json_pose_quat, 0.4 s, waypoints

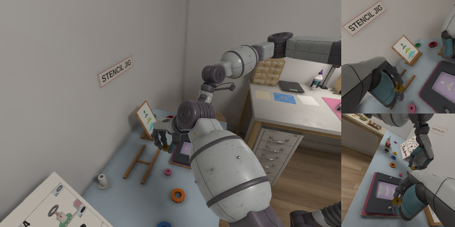R 652 -255 106, -2 1 -100, 50 87 -1, 18, tips 22 37 153, 34 77 154, 9 74 154. L 786 -73 133, 7 1 -100, -85 53 -5, 17, tips 21 -36 153, 35 -75 155, 8 -73 154. Base. Camera 694 402 625, 13 -81 -57, -99 -16 1
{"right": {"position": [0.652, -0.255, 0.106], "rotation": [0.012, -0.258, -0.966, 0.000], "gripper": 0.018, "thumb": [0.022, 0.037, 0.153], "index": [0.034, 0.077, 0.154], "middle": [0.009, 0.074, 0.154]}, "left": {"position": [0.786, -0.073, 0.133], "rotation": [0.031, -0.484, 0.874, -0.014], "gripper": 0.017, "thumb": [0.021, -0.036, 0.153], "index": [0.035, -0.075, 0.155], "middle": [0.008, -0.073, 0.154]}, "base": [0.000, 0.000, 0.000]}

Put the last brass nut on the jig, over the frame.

{"right": {"position": [0.651, -0.253, 0.103], "rotation": [0.012, -0.254, -0.967, -0.003], "gripper": 0.003, "thumb": [0.026, 0.070, 0.140], "index": [0.030, 0.055, 0.145], "middle": [0.009, 0.062, 0.148]}, "left": {"position": [0.694, -0.097, 0.122], "rotation": [0.018, -0.591, 0.806, -0.005], "gripper": 0.002, "thumb": [0.025, -0.072, 0.139], "index": [0.030, -0.054, 0.147], "middle": [0.008, -0.058, 0.146]}}
